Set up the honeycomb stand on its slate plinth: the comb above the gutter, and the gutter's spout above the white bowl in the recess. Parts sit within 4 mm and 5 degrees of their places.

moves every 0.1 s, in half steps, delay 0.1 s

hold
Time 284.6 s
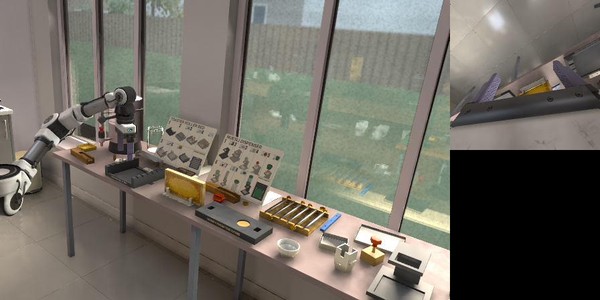C518 R412625589500600500447500585110e335609614

E490506
E468519
E443534
E430541
E441535
hold
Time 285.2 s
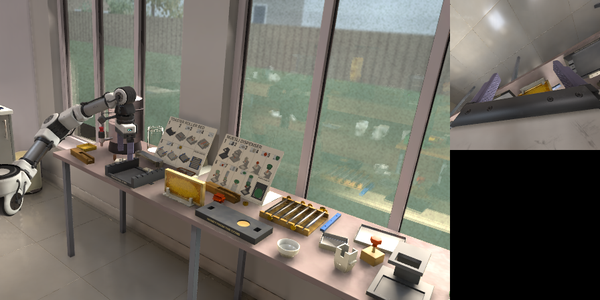C518 R412625589500600500447500585110e335609614

hold
hold
hold
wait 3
R500496500
R500488500e500488500
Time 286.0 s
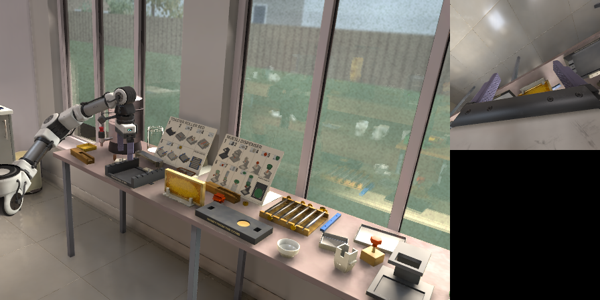C518 R412625589500600500447500585110e335609614

R500476500e500474500
R500464500e499462502
R500454500e500456500
R500444500e502450497
R500446500e502452497
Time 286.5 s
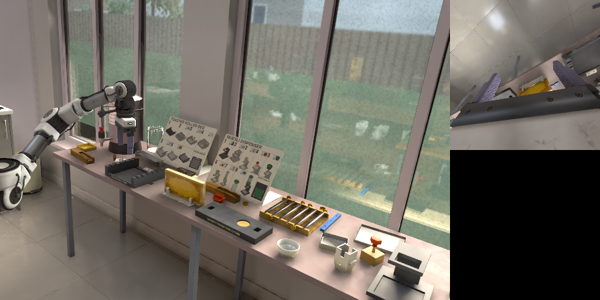C518 R412618589500600500447500585110e335602613

R500452500e501456498
R500460500e500460500
R500462500e499460502
R500458500e500456500
R500456500e500456500
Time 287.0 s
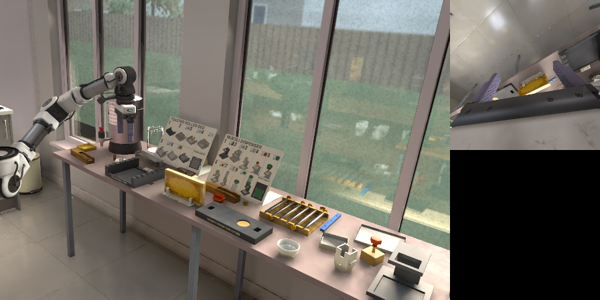C518 R412606589500600500447500585110e336590613

R500456500e500458500
R500458500e500458500
R500460500e499458502
R500458500e499456502
R500454500e500454500
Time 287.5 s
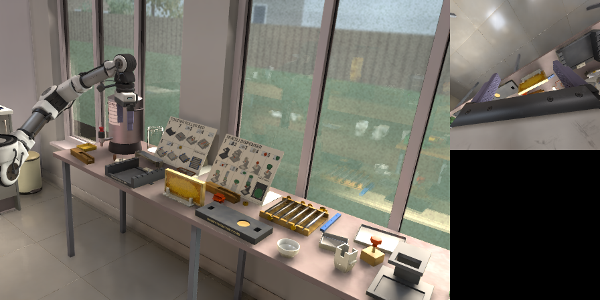C518 R412594589500600500447500585110e336577613

R500456500e500456500
R500456500e500456500
R500458500e499458502
R500464500e498460503
R500478500e498470503
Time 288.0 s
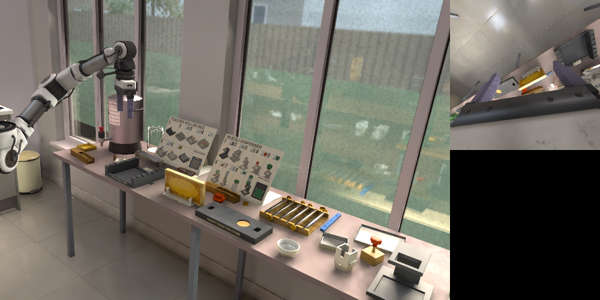C518 R412583589500600500447500585110e336568613

R500490500e496484502
hold
hold
R495504508500500500460
R487512518500502500460
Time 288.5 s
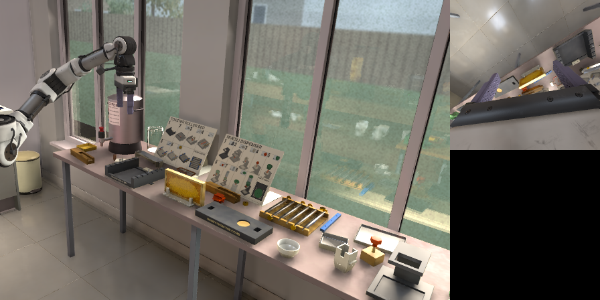C518 R412581589500600500447500585110e335564614

R473524535500510500460
R461534551500516500460
R446546570500524500470e436544531
R436552583500532500500e409528521
R430554588500536500500e394512507
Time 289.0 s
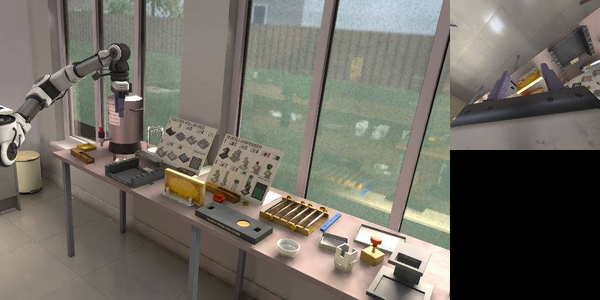C518 R402589601500600500459500591063e326571619

R429554590502536501500e400512501
R430556593502536501500e408514496
R430554593501534503500e419520497
R428552592500532504500e430512491
R428552592499532509500e445516494
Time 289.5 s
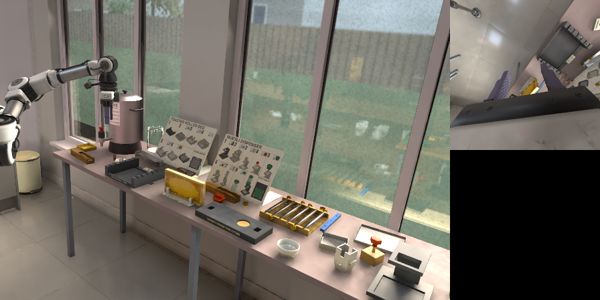C518 R384603625499600500489500599063e301576620

R427554593500532514500e459512493
R427554593502530520500e470500491
R426552595503530521500e480502494
R428552596505530522500e486512500
R428554596505530522500e490520505
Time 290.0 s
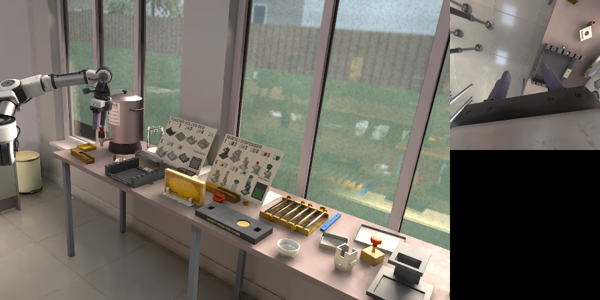C518 R365617649485599503516500599063e291578618

R429554597507528523500e492518505
R429554597508528524500e493516503
R431556598511530524500e495518504
R433556599511532524500e493518503
R433556599514532523500e492520505
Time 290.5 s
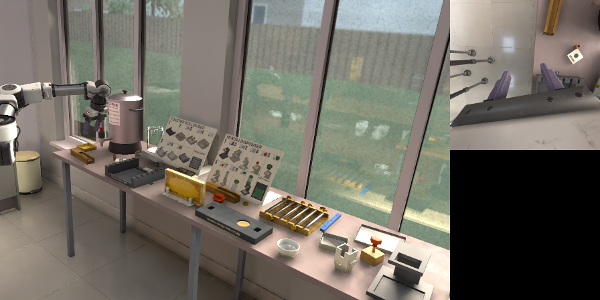C518 R347631674467593515541500591063e289583619

R434558600516532524500e492522505
R437560600517532522500e492522505
R442562600518530523500
R443562599521526523500
R446566596523520524500
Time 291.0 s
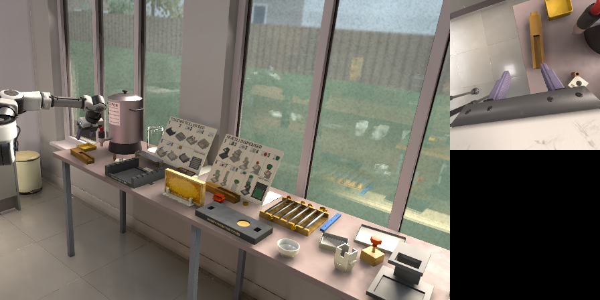C518 R330647700456582536564500577063e287589620

R449568593523514524500
R457568584520508520500
R464564572518504516500
R474554557512502510500
R483542541
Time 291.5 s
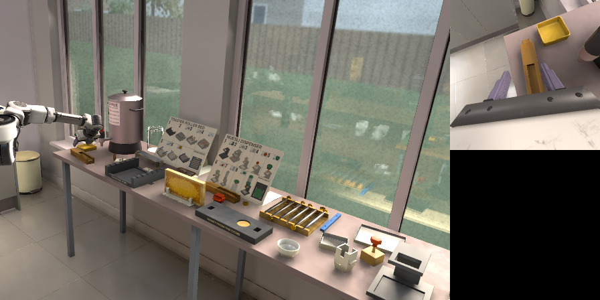C518 R318663721446566552570501571063e291601624

R493528526
R498516515503500499500
hold
R502502501
hold
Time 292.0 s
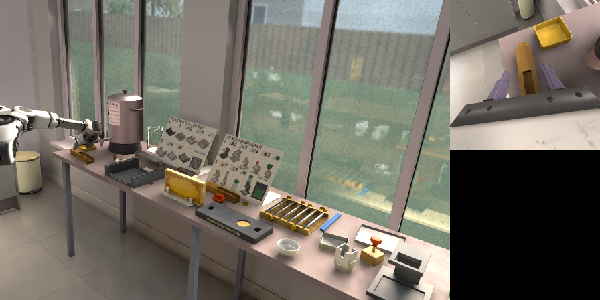C518 R316669726446564554570500571063e294607625

hold
R500506500
R499512502
R496526502
R495536504
R494544506501502498500
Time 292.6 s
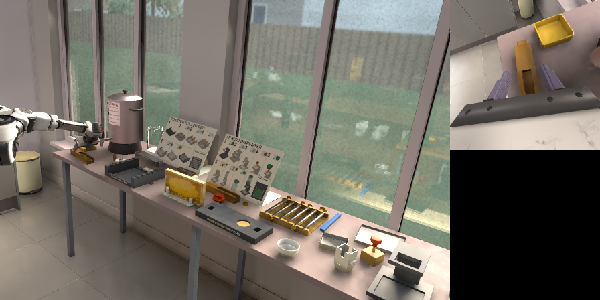C518 R315672726446564554570500571063e294608625

R496540507503502499469
R495532504
R499520502
hold
hold
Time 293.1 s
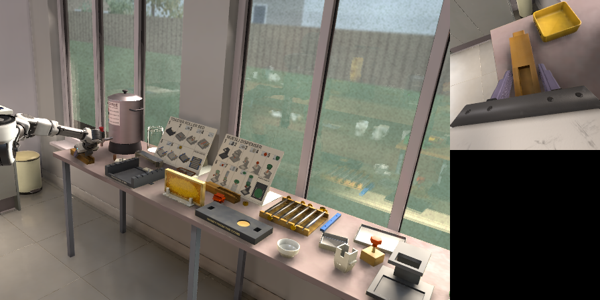C518 R315680727446564555571499570047e295614626

hold
R500494500
R500484500
R503464492500502500500
R509446482500504500500
R519426467500506500500e469442490
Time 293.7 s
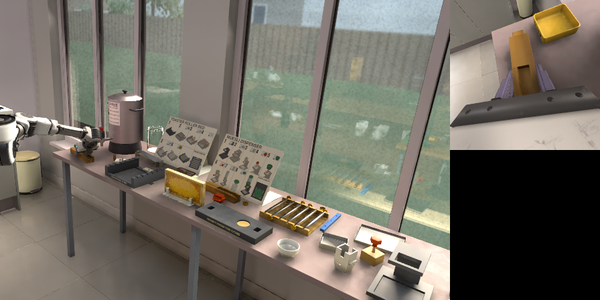C518 R315676726447564556572499570043e292610625

R525414449500506500500e466428486
R534408431500508500500
R541414417500506500500
R548418409498506499500
R549428403497506498500e481440478
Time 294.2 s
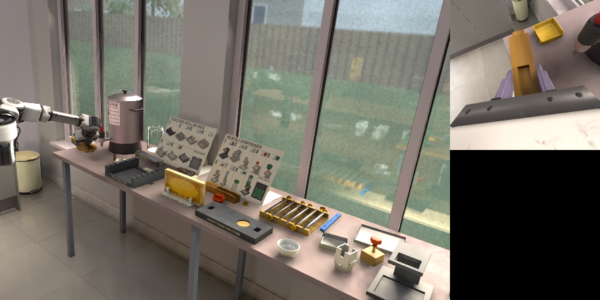C518 R322657713450564558575499566043e284596621

R552436398493504496500
R555444393491504492500
R558454390486504489500
R560460386484504488500e492470486
R561468385482504487500e499474490
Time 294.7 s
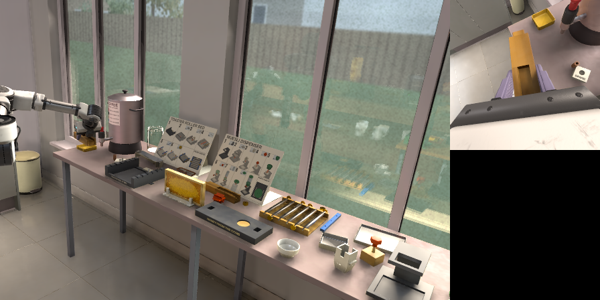C518 R335642686457570556578498562043e279584615

R562474383482504487500e503482495
R563480381481504486500e506494502
R564484380482504487500e513496506
R562490379482504487500e521498508
R562494379481504488500e528500513
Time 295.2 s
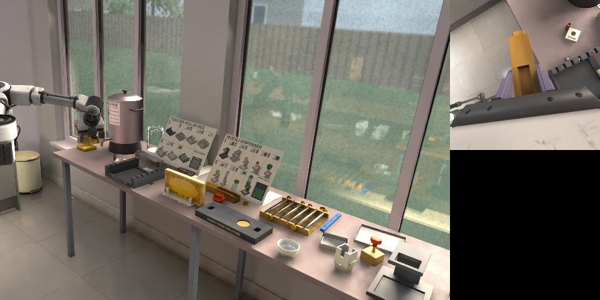C518 R350636656467582546580498560043e280580614

R562500379481502488500e532506517
R563502377481502488500e541508521
R562506376482504487500e547508520
R560510375482504487500e553510521
R559514376482504487500e560510521
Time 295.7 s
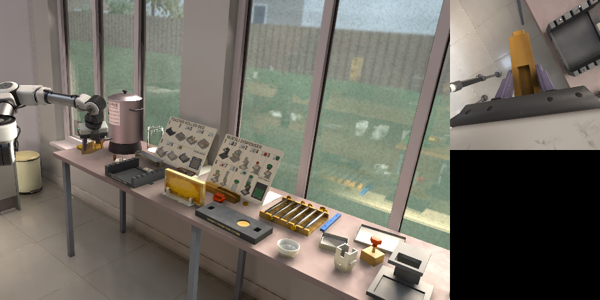C518 R366636625478591534582499557043e289581618

R559516376481504488500e570508520
R560518375481504488500e577508520
R558520374481502488500e583512519
R557522375481502488500e588512515
R556524374481502488500e592514511
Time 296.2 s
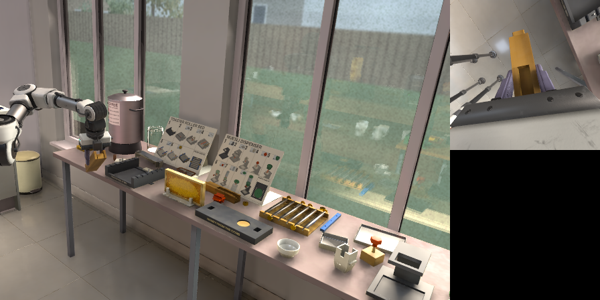C518 R380640594488597521584499555043e306583623

R555528372480502487500e598518505
R555528372480500487500e600520502
R554530373478500486500e600520495
R552530372478500486500e601524490
R549532370476500485500e599530485
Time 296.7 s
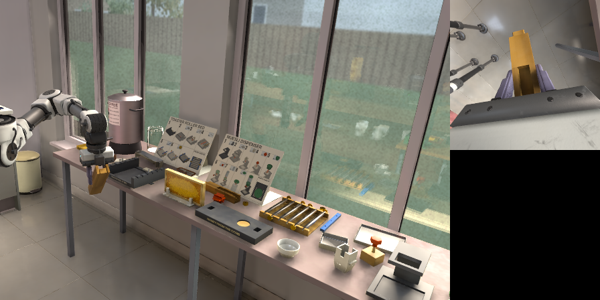C518 R393647562498600506584499554043e331586624

R549530370476500485500e599536482
R546530371473500483500e588538480
R543530371468500483500e581548476
R538528384468500483500e565550479
R530522403473500483500e548544483
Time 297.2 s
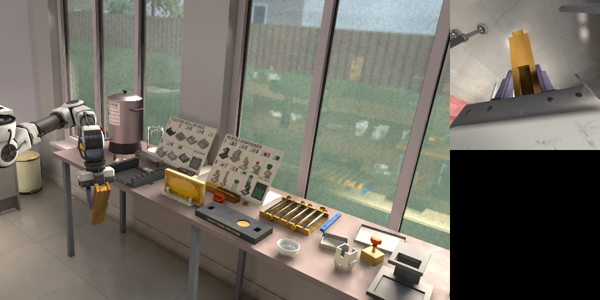C518 R405656527512598482584499555043e358597618

R522512431478500486500
R513506456485500490500
R507502478492500495500
hold
hold
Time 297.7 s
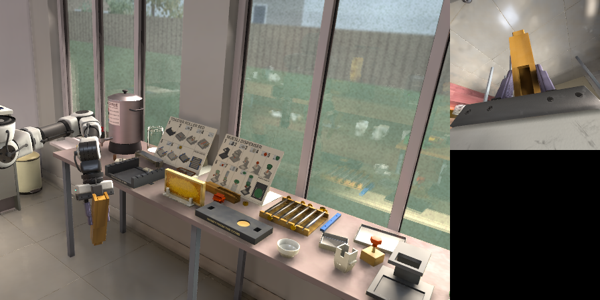C518 R409659515521593469584499554043e362603617

hold
R500494500e500496500
R500486500e500486500
R500474500e500474500
R500462500e500462500
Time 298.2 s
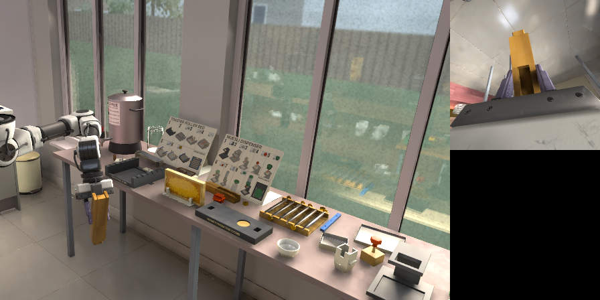C518 R409656514521593469584499555043e362600617

R500452500e500454500
R500442500e500448500
R500440500e500448500
R500444500e500448500
R500450500e500452500
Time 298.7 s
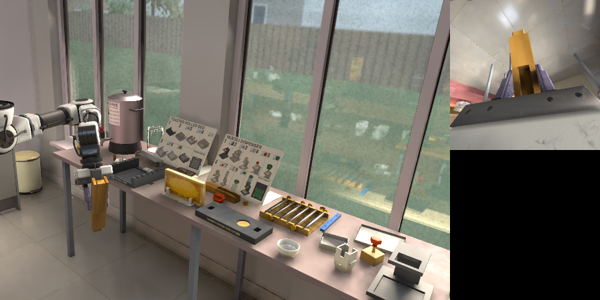C518 R409644514521593469584499555043e362590617

R500450500e499452502
R500452500e499452502
R500452500e499450502
R500452500e500452500
R500450500e500452500
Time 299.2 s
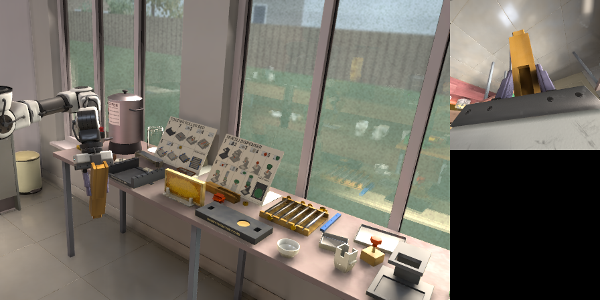C518 R409630514521593469584499555043e362575617

R500450500e499452502
R500452500e499452502
R500456500e499454502
R498466499e500460500
R498478499e500474500
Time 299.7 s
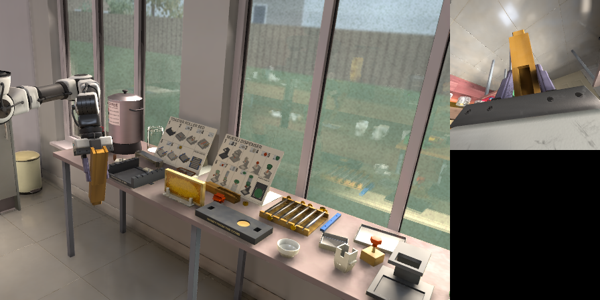C518 R409620514521593469584499555043e362565617

Re499490502
hold
hold
hold
B503499502
B510496505
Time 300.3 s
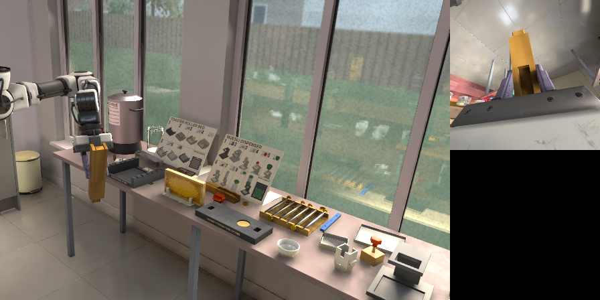C518 R409618514521593469584499555043e362562617

R502500501 B519491509
B528487514
B536484518
B544481522
B550478525
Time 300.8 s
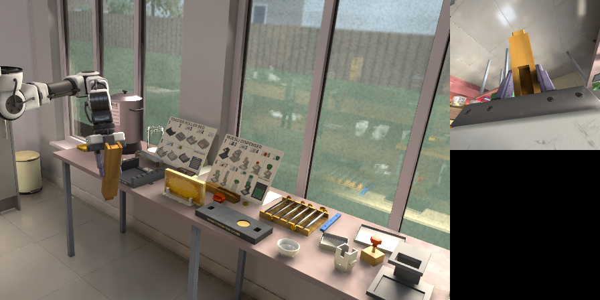C518 R420618521522593470582499558043e369562622

B556476528
B561474530
B565473532
B567472533
B568471534
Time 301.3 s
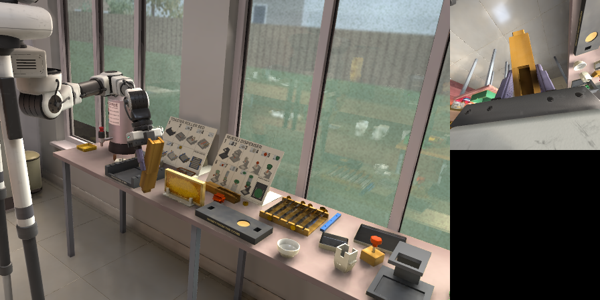C518 R449618542525593472576499566043e388562637

B568471534
B566472533
B564473532
B560474530
B556476528
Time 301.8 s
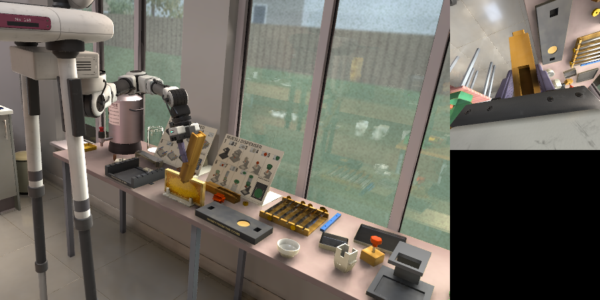C518 R480619571528593475567499574043e408562658

B550478525
B544481522
B536484518
B528488514
B519492510
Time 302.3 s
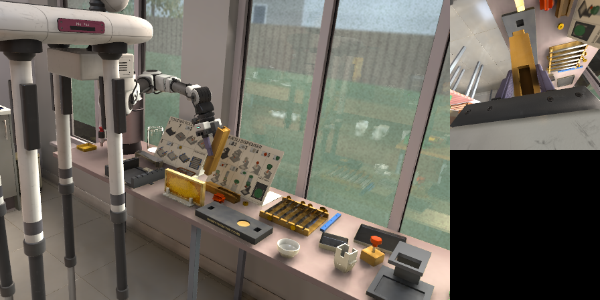C518 R500619594530593478561500580043e421562674

B510495506
hold
hold
hold
hold
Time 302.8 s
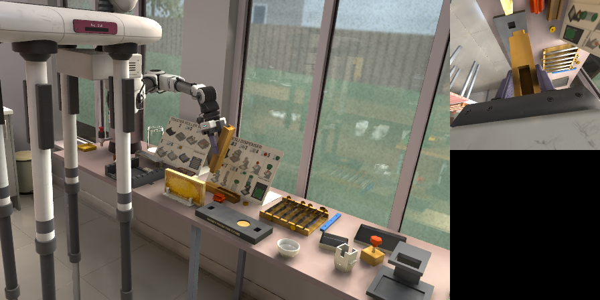C518 R504618599530593479559499581043e424562678

hold
hold
hold
R507500492
R518504484499500498500
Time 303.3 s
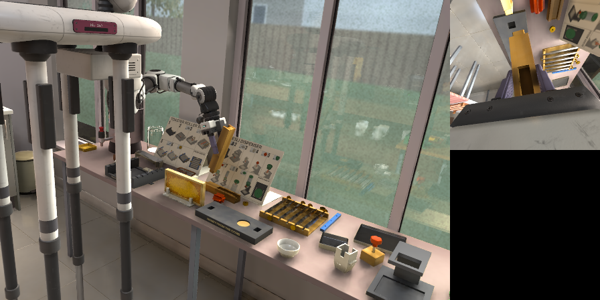C518 R504618599530593479559499581043e424562678

R535508466496500495500
R553514450493502490500
R571520431490502487500e583528477
R583528417488502484500e592540473
R585536411486504481500
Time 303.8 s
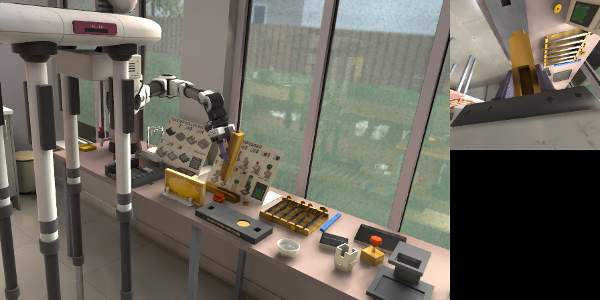C518 R517623587536589474560499580043e437566675

R581544409484504479500
R573560415486504481500e569576458
R568568421487502482500e559578455
R558572431488502487500e549570456
R549572438491504492500e542566456
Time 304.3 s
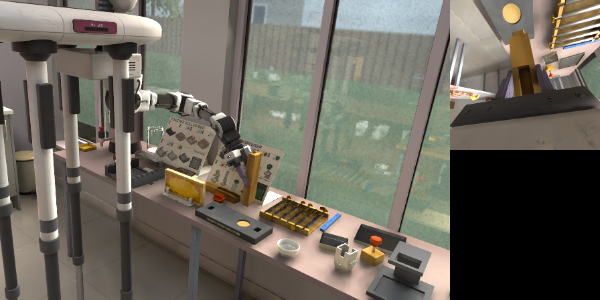C518 R536637565548579462562500578043e457583665

R538562454e532552463
R526550468e524538469
R517532482500500497500e514522482
R510516490
R505506496
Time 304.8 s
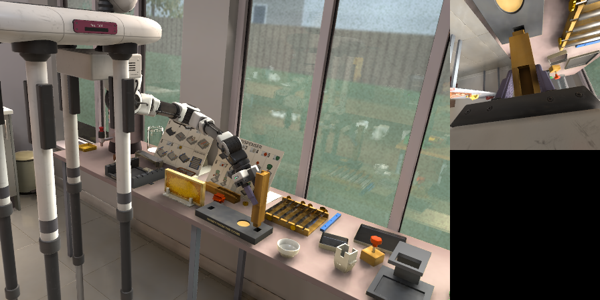C518 R543650556550577459564499577043e465595656

hold
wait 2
R498500501
R500504503
R501512502498502501500
R501518502
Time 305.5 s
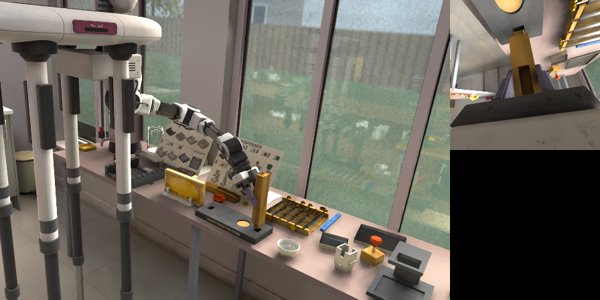C518 R544651556550577459564499577043e465596655

R500522500
R499522498
R498524501
R500530500
R500538500
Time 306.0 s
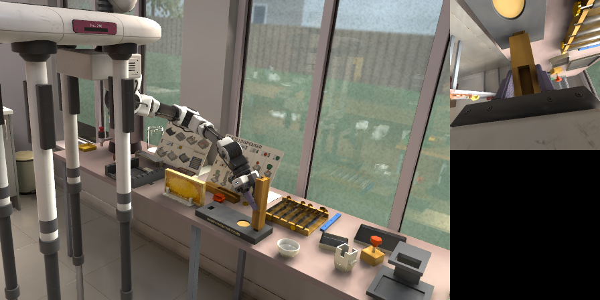C518 R544655556550576458564500577043e465599655

R500542500
R500538500e500514493
R500542500e500514493
Re500516493
hold
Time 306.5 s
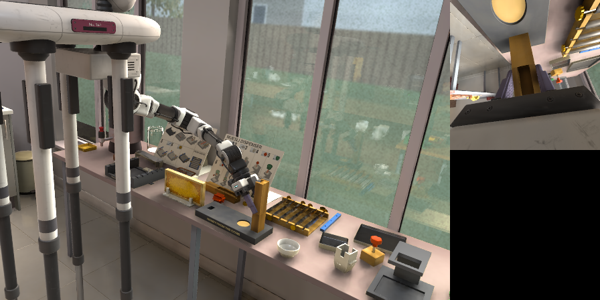C518 R544658556550576458564500577043e464601654

hold
hold
R500530500
R500520500502498503522
R500510500
R500502500
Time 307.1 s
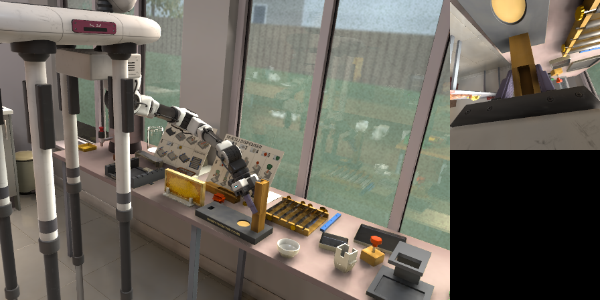C518 R544658556550576458564500577043e464601655

R500500500501500502500
hold
hold
hold
R497496502
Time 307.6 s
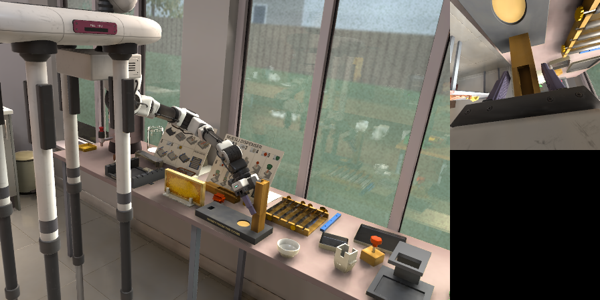C518 R544658556550576459564500577065e464601654

R494488505
R487474510e494478515
R481460514
R474440522501500502500
R471422524502500503538
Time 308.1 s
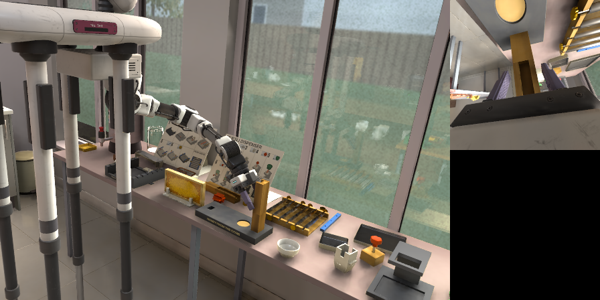C518 R541653557550576459564500577065e463597657

R477406520504500505500e495430524
R488398511505498506500e510418513
R508398497507492510500
R530406483508482511500
R553430467507468512500
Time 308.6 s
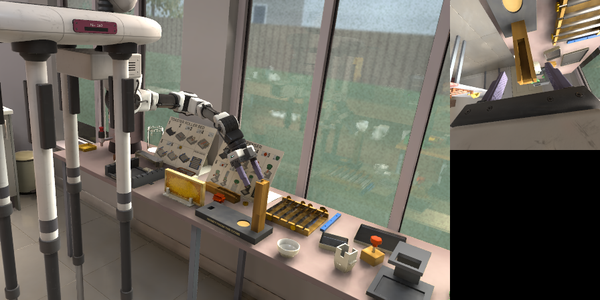C518 R538630561547580463562500579087e463580661

R568456454505456514500
R576490445505448514500e596466398
R578520441505444514500e592478383
R574550439504442512500
R564574439502444513500
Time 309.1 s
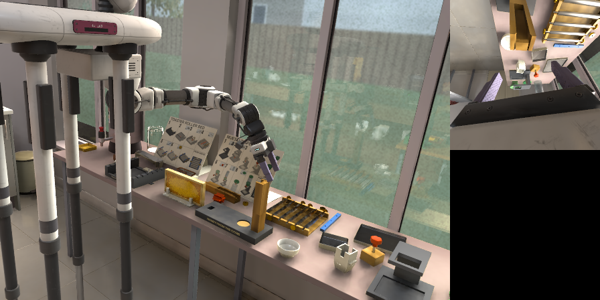C518 R554621550546587486528501596103e485570639

R551594442501446512500
R539606446500450510500e539550383
R526614448500454510500e523554395
R518616454499458508500e514556402
R508614461498466507500e506556415
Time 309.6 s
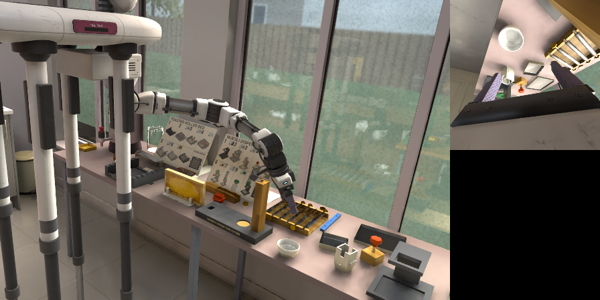C518 R567643535539592507482500598103e498580609

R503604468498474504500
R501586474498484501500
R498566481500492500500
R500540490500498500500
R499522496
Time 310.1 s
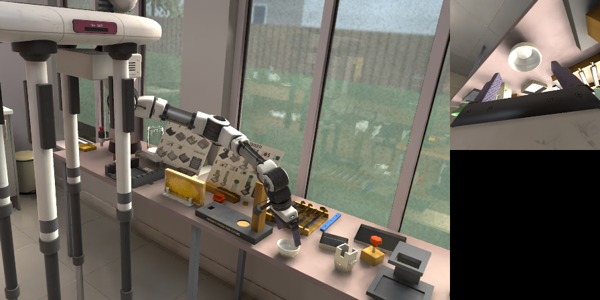C518 R568667527533593514462500592103e498593592

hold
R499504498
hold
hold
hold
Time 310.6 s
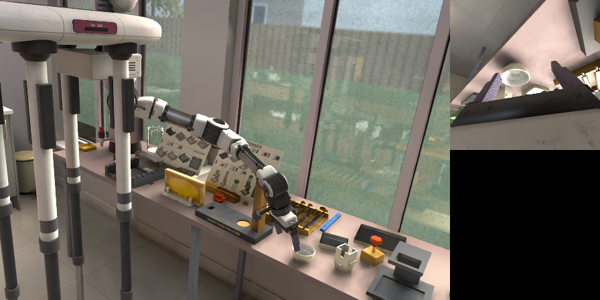C518 R568670526533593513462500592103e497594590

R506500498
R514500495
R527500490
R539502486
R547506482
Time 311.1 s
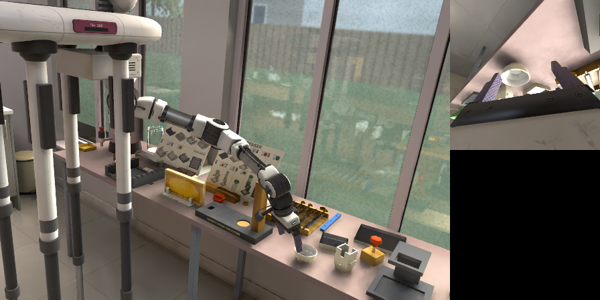C518 R571670525533593513462500592103e497594587

R547510482
R539520488500500500500
R529528496
R520536503
R514536505500500500471
